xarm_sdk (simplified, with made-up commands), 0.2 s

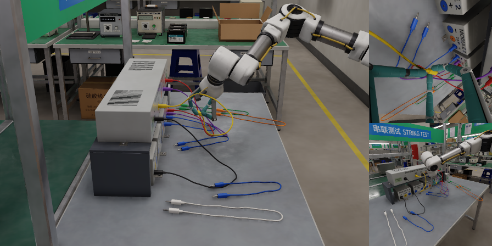R 738 -242 895, 24 -52 -82, 34 -75 57, 12, tips 0 -16 168, 10 3 196, -10 3 196. Base. Camera 736 1152 1460, 4 -92 -40, -100 -4 0
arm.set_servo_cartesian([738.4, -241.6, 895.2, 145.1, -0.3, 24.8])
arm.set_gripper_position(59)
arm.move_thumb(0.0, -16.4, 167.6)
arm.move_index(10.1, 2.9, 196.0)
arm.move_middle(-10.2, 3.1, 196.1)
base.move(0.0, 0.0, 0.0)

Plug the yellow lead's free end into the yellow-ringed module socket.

arm.set_servo_cartesian([729.2, -227.6, 959.8, 145.2, -0.3, 37.3])
arm.set_gripper_position(0)
arm.move_thumb(0.0, -16.2, 167.8)
arm.move_index(-1.3, 1.0, 192.3)
arm.move_middle(0.8, 1.2, 192.2)
